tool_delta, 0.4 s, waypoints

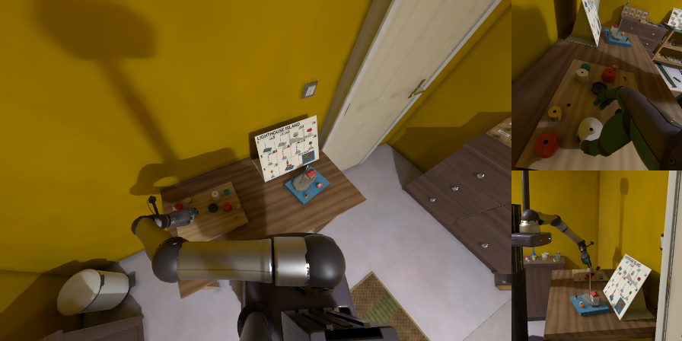R -356 876 327, -10 92 39, 97 0 24, 69, tips 15 5 124, 24 89 126, 6 89 125, -10 41 66, -22 39 59. Base. Camera 1750, 0 83 56, 100 0 0

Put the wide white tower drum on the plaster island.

R486492528502500495500t500500500i500500500m500500500r500500500l501500499 B500500500
